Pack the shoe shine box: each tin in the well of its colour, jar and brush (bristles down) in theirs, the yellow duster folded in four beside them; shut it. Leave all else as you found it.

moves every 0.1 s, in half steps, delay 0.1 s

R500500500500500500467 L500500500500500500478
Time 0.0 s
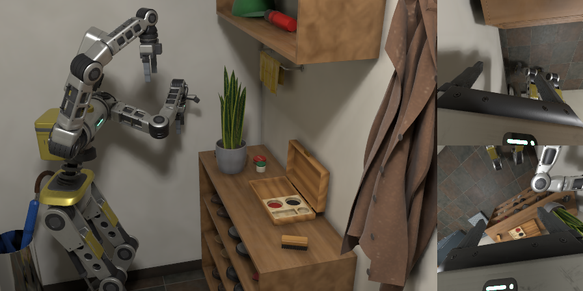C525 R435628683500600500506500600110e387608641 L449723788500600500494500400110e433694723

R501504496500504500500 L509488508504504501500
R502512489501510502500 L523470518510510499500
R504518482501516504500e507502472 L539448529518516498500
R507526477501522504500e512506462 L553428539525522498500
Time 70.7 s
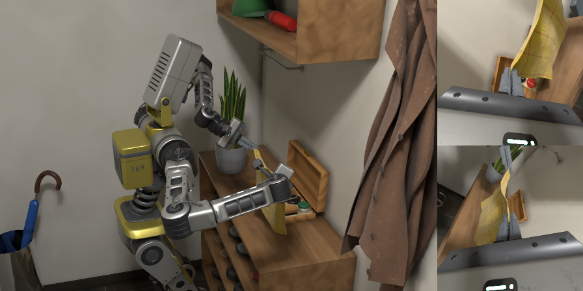C525 R543683591507529595553418521002e470681523 L531683640584555494445582484002e478624709

R491550444496506506500 L489550449491518516500
R495536461498506505500 L493536467493512511500
R496522476 L495522479496508506500
R499514485499502503500 L497514486497504503500
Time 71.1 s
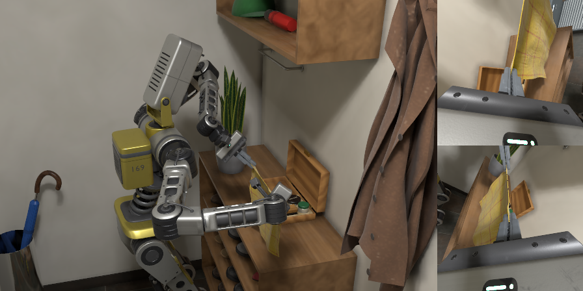C525 R541695578511532594558421520002e463682523 L528695628574564479433573486002e484631706

R501508491 L497508492499502503500
R500504494 L499506496499502503500
R499502498
L500500500
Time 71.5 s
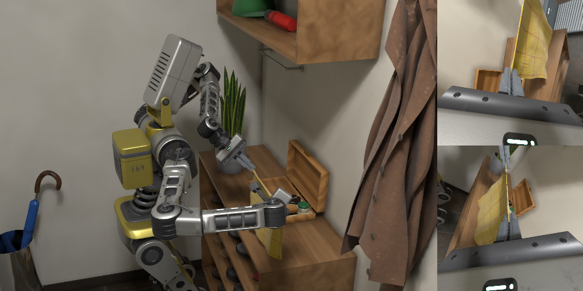C525 R541696576511532594558421520002e463682523 L528697626573564477432572486002e486633705

R500500500 L500500500
hold
hold
hold
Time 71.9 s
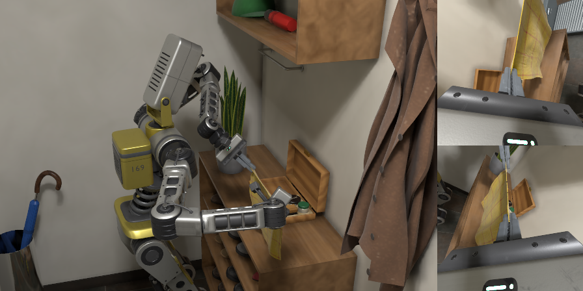C525 R541696576511532594558421520002e463682523 L528696626573564477432572486002e486633705

hold
hold
hold
hold
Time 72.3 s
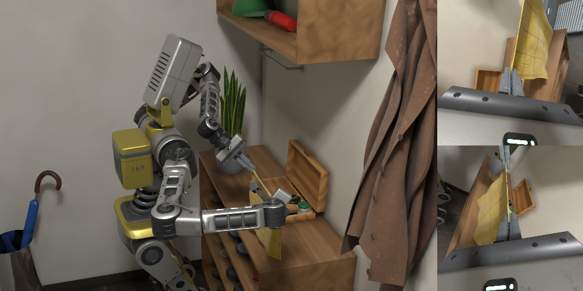C525 R541696576511532594558421520002e463682523 L528697626573564477432572486002e486633705

hold
hold
hold
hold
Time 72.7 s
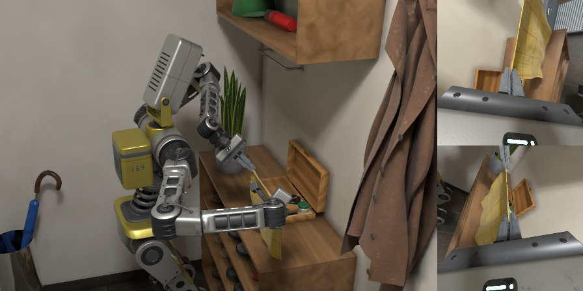C525 R541696576511532594558421520002e463682523 L528697626573564477432572486002e486633705

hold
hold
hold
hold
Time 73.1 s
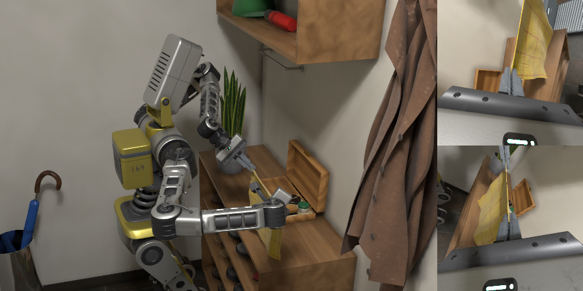C525 R541696576511532594558421520002e463682523 L528696626573564477432572486002e486633705

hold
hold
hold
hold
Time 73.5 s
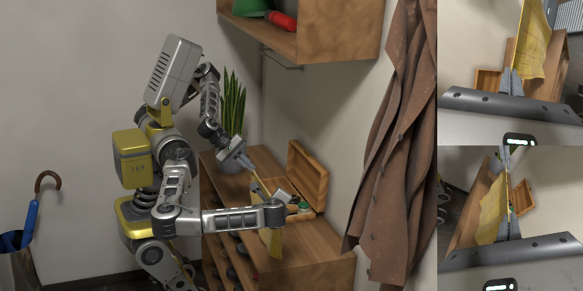C525 R541696576511532594558421520002e463682523 L528696626573564477432572486002e486633705

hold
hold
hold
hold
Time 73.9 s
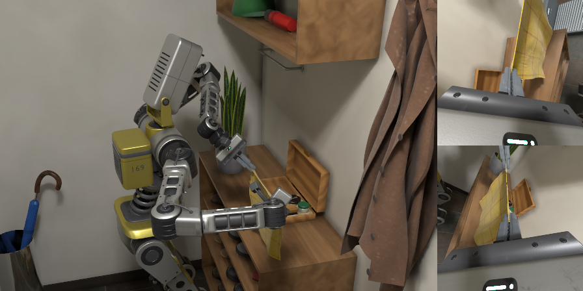C525 R541696576511532594558421520002e463682523 L528696626573564477432572486002e486633705

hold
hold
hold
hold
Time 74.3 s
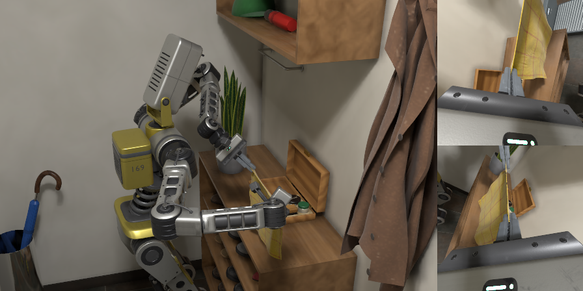C525 R541696576511532594558421520002e463682523 L528696626573564477432572486002e486633705

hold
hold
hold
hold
R519514506499502503500 L519514506499500503500
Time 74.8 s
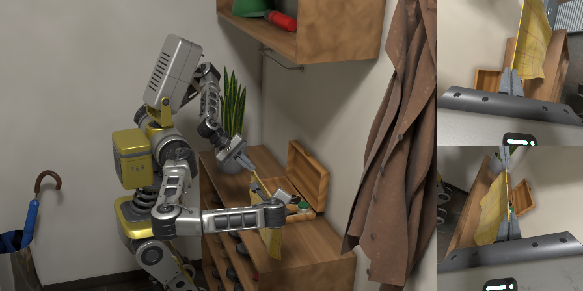C525 R541696576511532594558421520002e463682523 L528696626573564477432572486002e486633705

R542530511498504507500 L540530512
R565548518495504510500 L566548520498500505500e522534514
R579558522496506512500 L580558524498500505500e524542515
R587564525496506512500 L586564524496502506500e526552514
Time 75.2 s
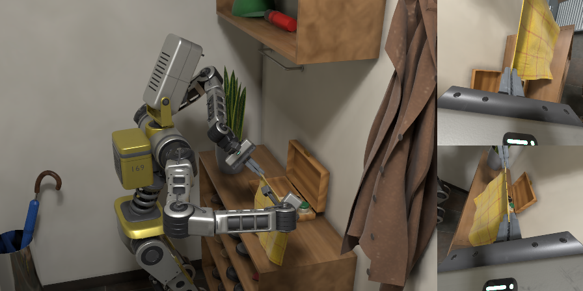C525 R551704579511535593563425520002e471680523 L538704629571566476430570486002e489637707

R589566525496506512500 L586566524e525556512
R588566523496506512500 L587564525497500503500e525558506
R586566522496508512500 L586564524496500506500e523558500
R586566522496508512500 L587564521496500506500e521560495
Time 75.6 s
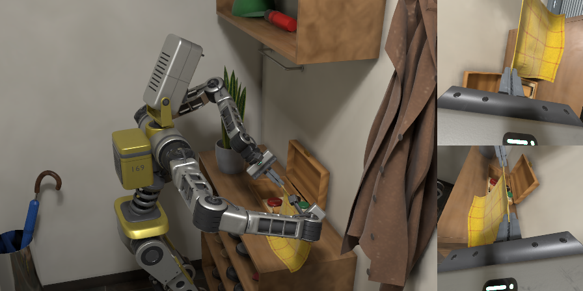C525 R570718584512538592570432520002e492679527 L557718634569568474428567484002e494649709

R586564522495506510500 L586564522496502506500
R583560520495506510500 L581560521e519580494
R574556519497506510500 L574556519497500503500
R556542515496504508500 L558544514
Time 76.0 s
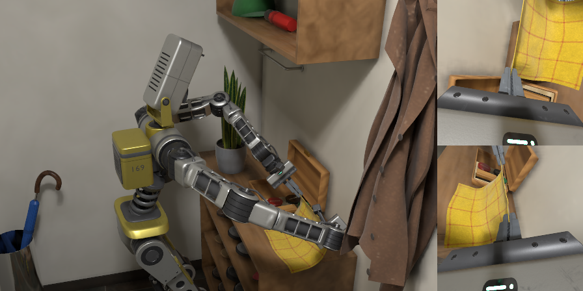C525 R588732588512542590576438518002e513679538 L575732639566570472425564483002e499663708

R539528510498504505500 L539526508498500501500
R525516506 L523516505498500501500e503538497
R516512503499502503500 L516512505
R511508501 L512508504
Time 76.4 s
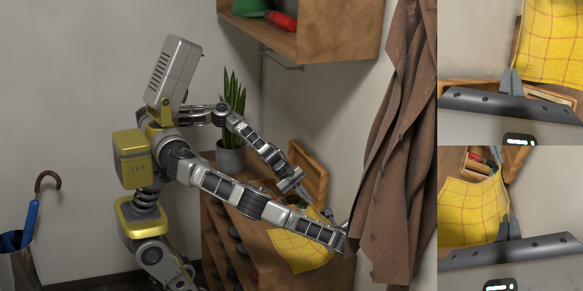C525 R596738591512543589579441518002e523684548 L583738641565570471425563482002e500674706

R506504500 L506504500
hold
R501500502
hold
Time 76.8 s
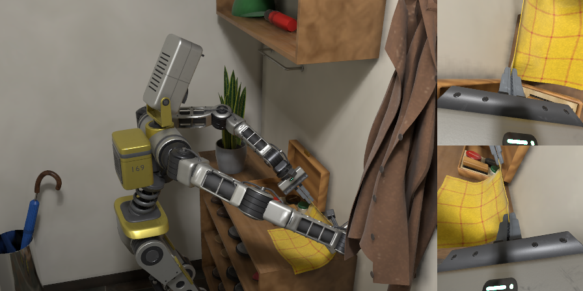C525 R597738591513544589579442518002e525685550 L584739641566570471425563482002e500676705

R500500500
hold
R497500499501500502500 L497500499499500503500
R487502494499500503500 L485502494499500504500
R474506486497500503500 L468504488502498506500
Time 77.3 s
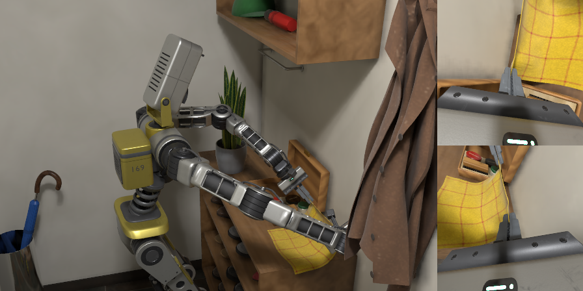C525 R597738591512544589579442518002e525685550 L584739641565570471424563482002e500676705

R456508477494500506500 L447506476503498509500
R442512471492498509500e461474459 L432514468503498514500
R430526469491498510500 L421526466503496516500
R425540471489498510500 L415540468504496518500
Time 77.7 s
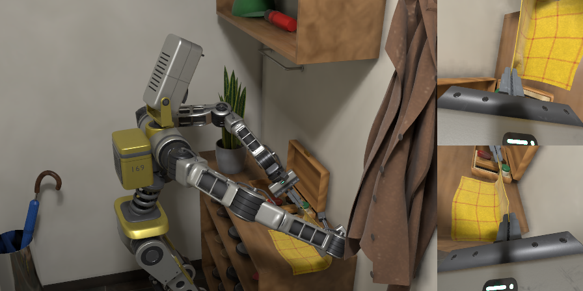C525 R586741586510548587582447521002e518681543 L572741636560575473420557482002e500674705

R426554475489498510500 L421554474504496518500e500532494
R437562481489498510500 L435564482503496516500
R456564488492498507500 L454564488502498512500
R470560491 L470558491e496554499
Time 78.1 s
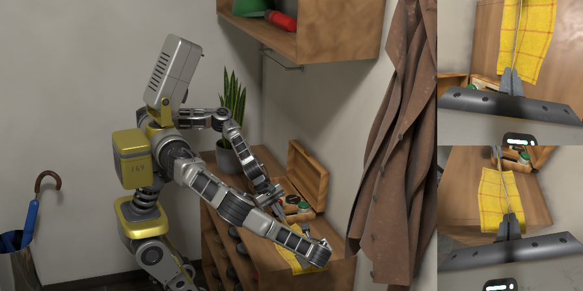C525 R572753581505556583585454526002e510681536 L556753631552583477414548480002e500679704

R482550496 L482550496
R489538498 L489540499
R496520499 L495522498
R499506498 L497506499
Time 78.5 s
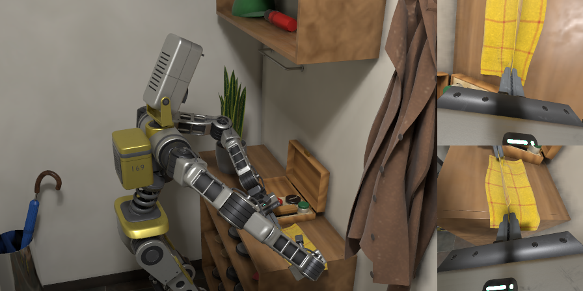C525 R568762580504556583585455526002e512683537 L552763630550583477414547481002e499688703

R500502500498500501500
R500502500
hold
hold
hold
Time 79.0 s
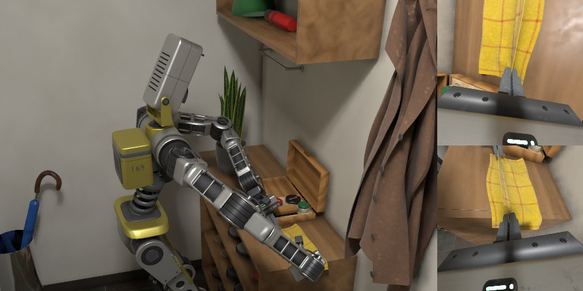C525 R568763580504557582585455526002e512684538 L552763630550583477414547481002e499688703

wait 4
R500500500500500500512 L500500500500500500512
hold
hold
hold
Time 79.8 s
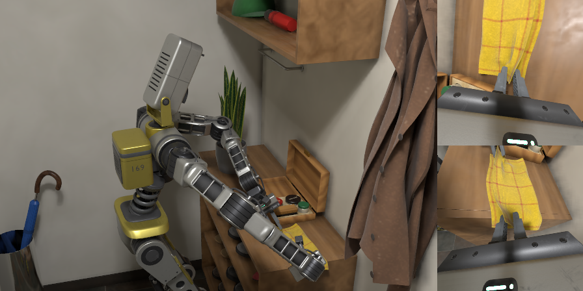C525 R568763580504557582585455526014e512684538 L552763630550583477414547481014e499688703

R497498499 L497498499
R482488496 L482490496
R465474491 L465476491
R458450489 L458450489
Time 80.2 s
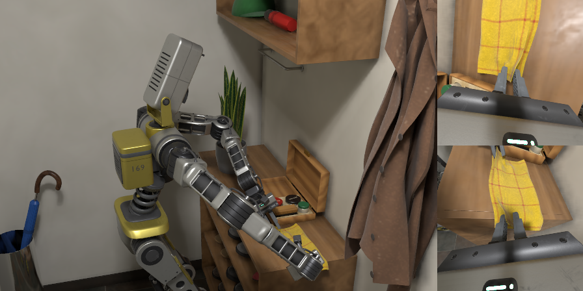C525 R565761579504557582585455526014e510683536 L550761629550583477414547481014e499688704

R461430490501500502500 L461426492
R472426497499506504500 L472408503504496499500
R485436507496516508500 L480398515507492496500
R499460517494526513500 L488396532512488492500e497422510
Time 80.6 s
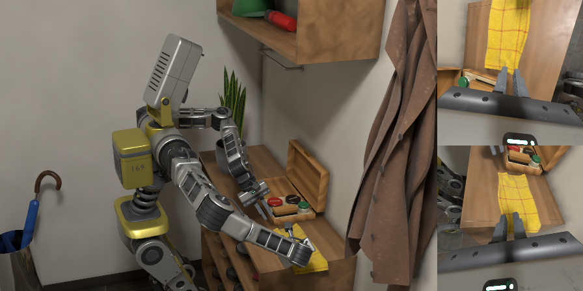C525 R558747578506557582587457523014e495678528 L542744629552583479415548480014e500679707

R508482525491534518500 L495400546517484488500e492418509
R512496528490540520500 L497402554519480487500e488424508
R512500528490542520500 L497400554519480487500e484428510
R510502528490542520500 L497400554519480487500e482430508
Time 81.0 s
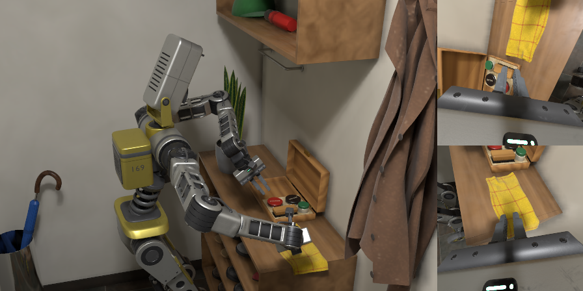C525 R560743583519565574595470502014e487677525 L541722638560580496422558476014e498663710

R510500528489542523500 L497400554519480487500e479432505
R510500528489542523500 L498400556518480485500
R512500528490542520500 L495400554518480485500
R509500527490542520500 L495398554519480487500
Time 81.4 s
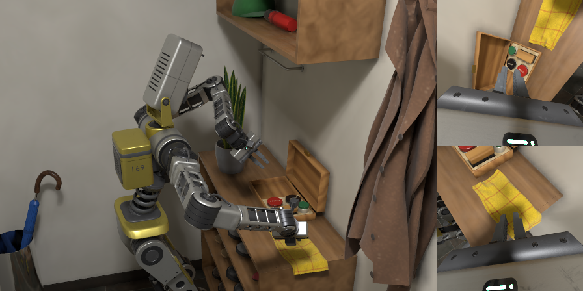C525 R562743589529574560595484474014e487675525 L540700650568572516433569474014e494648711

R509500527490542520500 L497398554519480487500
R509502527490542520500 L495398554519480487500e465442501
R509502527488542521500 L495398554519480487500e458440502
R508500525488542521500 L495398553518480485500e447432495
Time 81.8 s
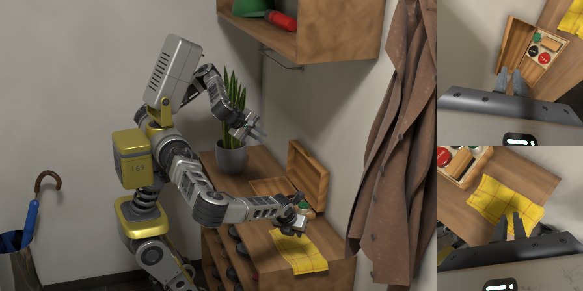C525 R564744595533583545585494448014e492675527 L539678662570562535443579475014e487636713

R508498525490544520500 L495398554518480485500e435426490
R506498525490544520500 L493396553519480487500e435432488
R506498525488542521500 L493398553519480487500e436440486
R505500526488542521500 L493398555518480485500e438450485
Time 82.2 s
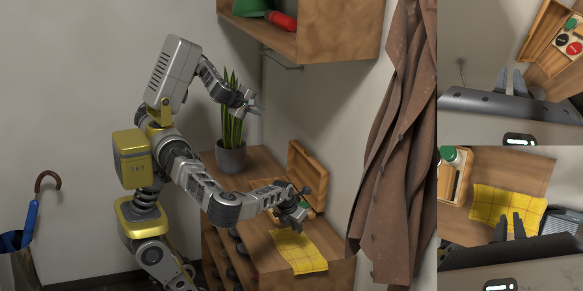C525 R565743601531591527565501424014e502678531 L537656674569549553455587479014e474621711

R505500526490542520500 L493398553518482485500e448464490
R505500526489540518500 L491402549517482488500e461476492
R504498524491536518500 L492412545515482489500e470482493
R502498518494528513500 L495432534514486491500e482488496
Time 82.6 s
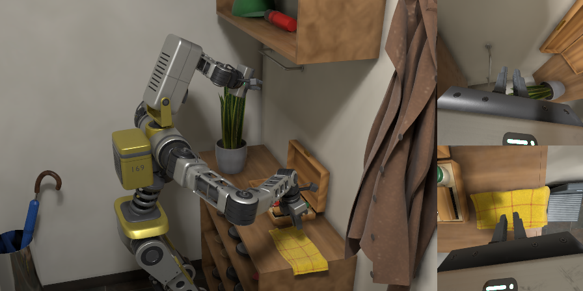C525 R567743607523597511539501408014e514681539 L536634685565534568467593485014e463613709

R500500513494518508500 L495452523510492492500e494496502
R501500508496512506500 L499468515507494496500e504502507
R502500506498508505500 L499480511503496497500e506504506
L500490506e503502503
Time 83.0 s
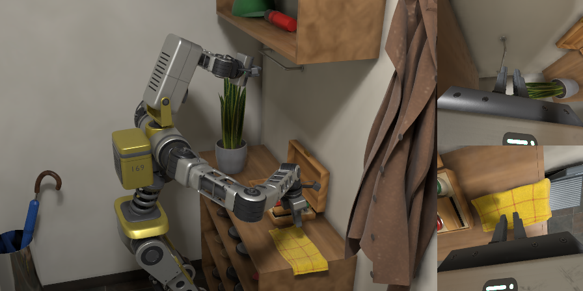C525 R567743609518598505526500404014e520682544 L535624690562527574472595489014e461611709

R499500503501502502500 L499492503502498499500e500502500
hold
hold
hold
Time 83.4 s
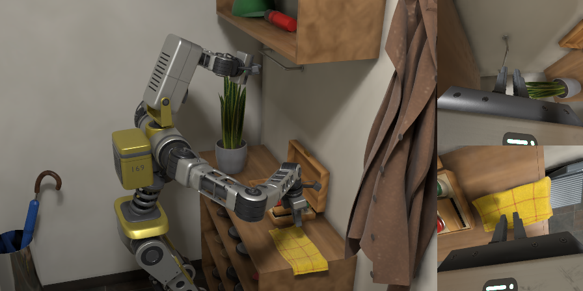C525 R567743610517598505525500403014e521683545 L535623690561526575472596490014e461612709

R501516496500500500540 L500500500500500500540
R499534492500500500540 L500500500500500500540
R500552487500498500521 L500500500500500500524
R499564485
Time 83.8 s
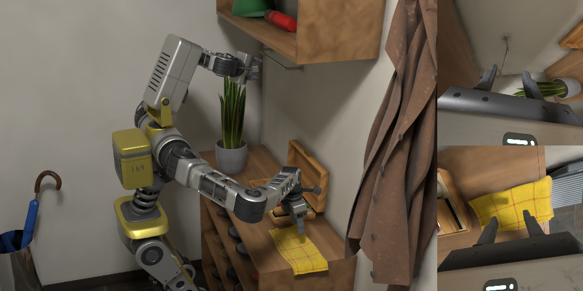C525 R567748608517598505525500403056e520684545 L535623690561526575472596490056e461612709

R498568488500498500500
R501564489
R500552494500498500500
R499538496
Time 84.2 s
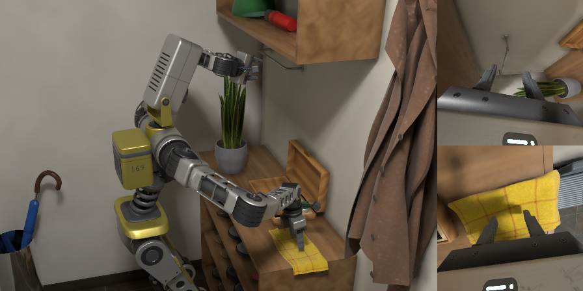C525 R567762606516599505526500404056e520687545 L535623690561526575472596490056e461612709

R499528498
R500524500
R499522498
hold
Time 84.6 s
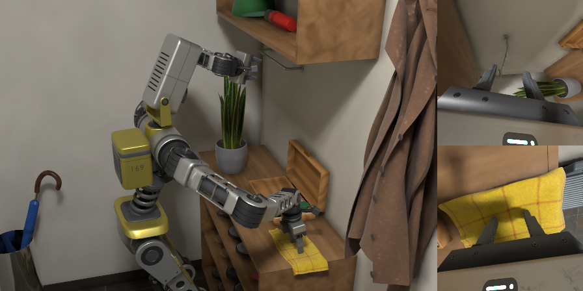C525 R567765606517598505527500404056e520689546 L534623690561526575473596490056e461612709

hold
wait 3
L508502499
L510502499
hold
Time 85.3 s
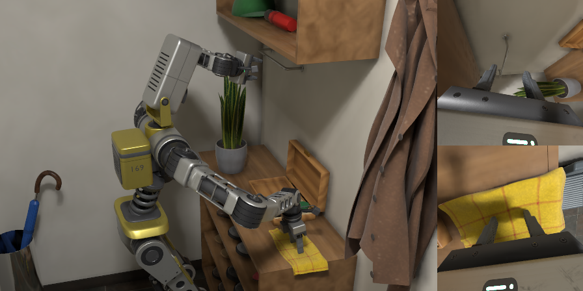C525 R567765606517598505527500404056e520689546 L534623690561526575472596490056e461612709

hold
hold
R499520498500500500490
R499520498500500500490
R499520498501500502490
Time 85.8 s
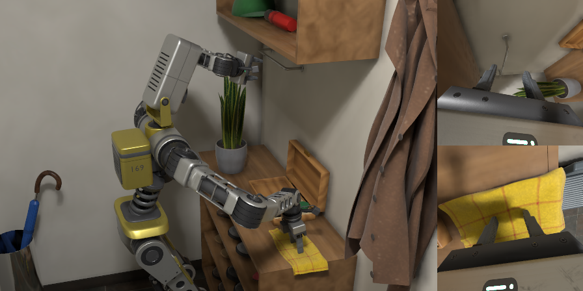C525 R567765606518598505527500404046e520689546 L535623690561526575472596490056e462612709

R497518499499500503490
R497518499499500503490
R497516499501500502490
R497516497501500502490
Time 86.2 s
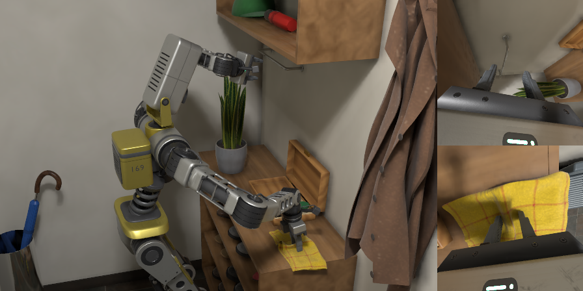C525 R567765606517598505527500404027e520689546 L535623690561526575472596490056e462612709

R497514497500500500490
R497512497498500501490
R497510499499500503491
R497508499501500502492
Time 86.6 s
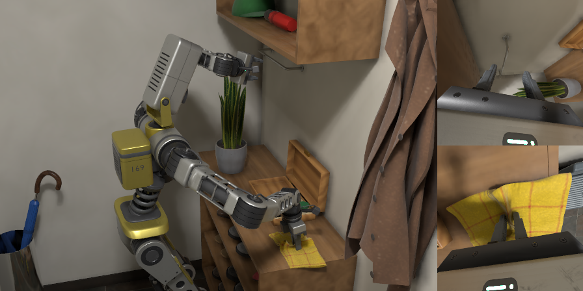C525 R567765606518598505527500404008e520689546 L535623690561526575472596490056e462612709

R497504497
R499498496498502501495
R499488498
R500470500500500500500
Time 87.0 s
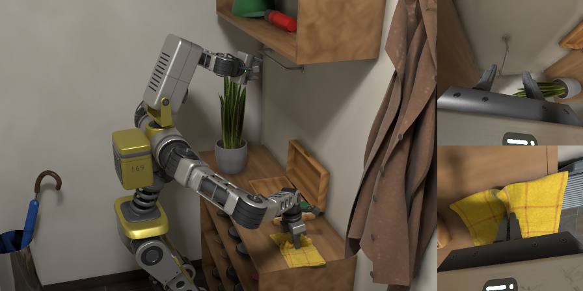C525 R567765605517598505527500404003e520689545 L535623690561526575472596490056e462612709

R500452500
R500428500
R500408500
R500398500
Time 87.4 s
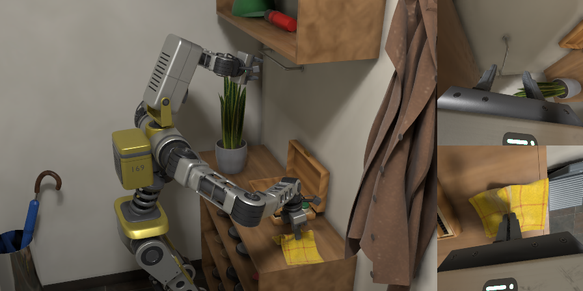C525 R567752606517598505527500404003e519686544 L535623690561526575472596490056e462612709

R499398504501500497500e499472496
R501402515e508472506
R501412534
R500438563
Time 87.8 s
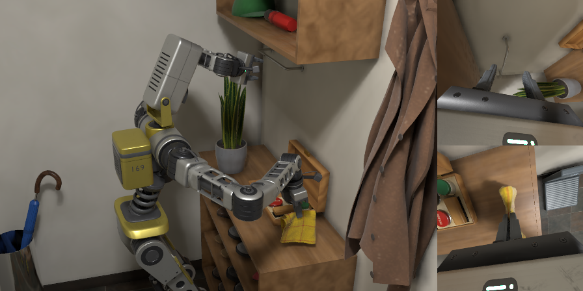C525 R567730608519598505527500404003e518680543 L535623690561526575472596490056e462612709

R501466589
R502484599499502498500
R501490603
R501494603
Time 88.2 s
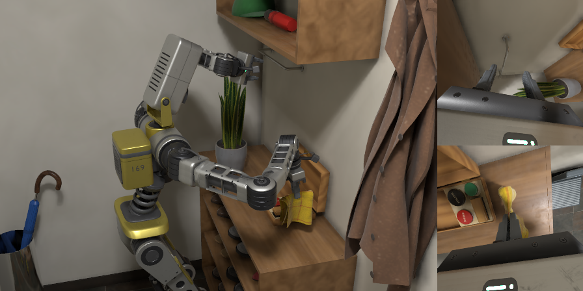C525 R567723626519598505526499403003e529679555 L535623690561526575472596490056e462612709

R501494603502500499500e541492583
R501492601501500497500
R501492597501500497500
R500494580
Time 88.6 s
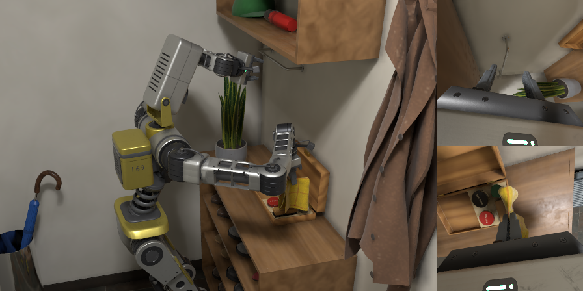C525 R567722646520598505526500403003e539678574 L535623690561526575472596490056e462612709

R500498557
R500500530
hold
hold
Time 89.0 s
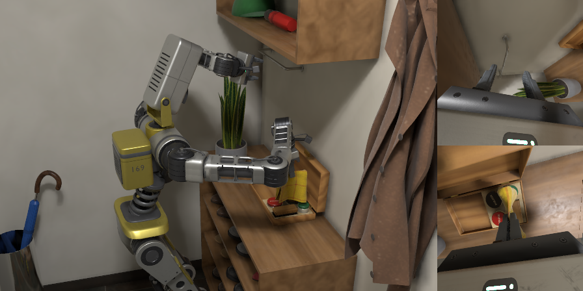C525 R567721659520598505526500403003e541677586 L535623690561526575472596490056e462612709

hold
hold
hold
hold
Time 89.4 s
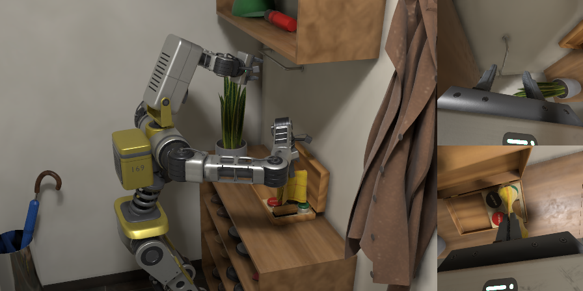C525 R567721659520598505526500403003e541677586 L535623690561526575472596490056e462612709

hold
hold
hold
hold
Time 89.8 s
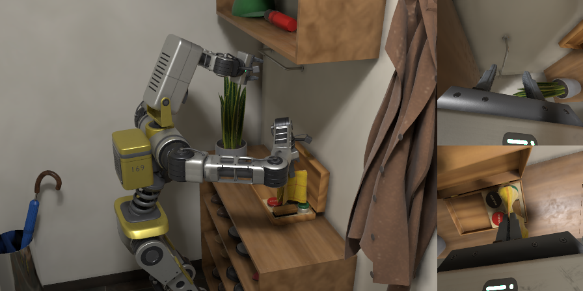C525 R567721659520598505526500403003e541677586 L535623690561526575472596490056e462612709

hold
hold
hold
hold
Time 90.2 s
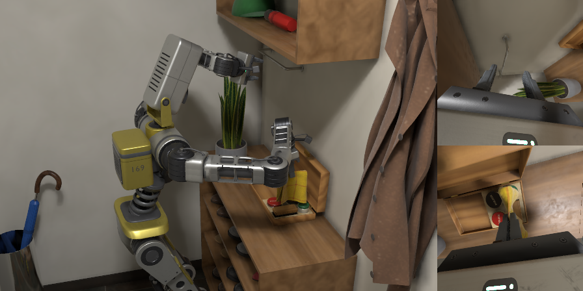C525 R567721659520598505526500403003e541677586 L535623690561526575472596490056e462612709

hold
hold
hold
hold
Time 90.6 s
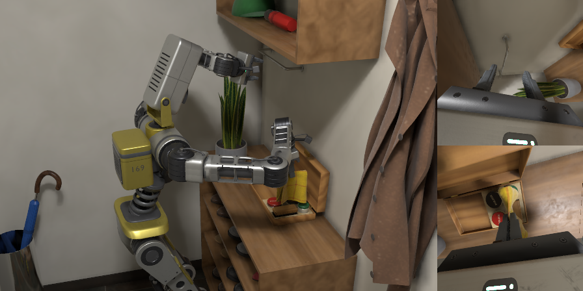C525 R567721659520598505526500403003e541677586 L535623690561526575472596490056e462612709

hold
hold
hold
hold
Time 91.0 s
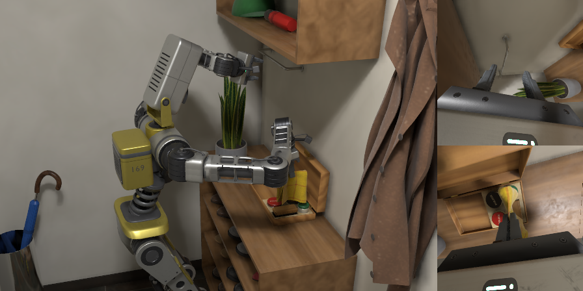C525 R567721659520598505526500403003e541677586 L535623690561526575472596490056e462612709

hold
R494510521
R490522546501502497500
R482536572
R476546586501500496500
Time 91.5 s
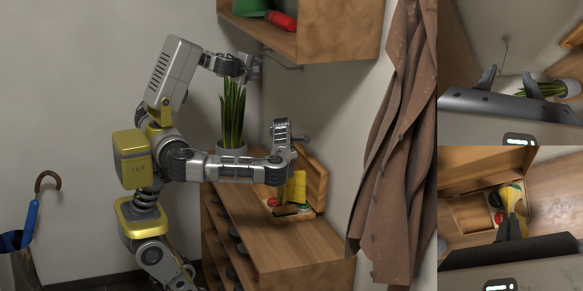C525 R566723664521598505525500403003e542678590 L535623690561526575472596490056e462612709

R474550591
R475550589501500497500
R480550583
R480552577501500497500
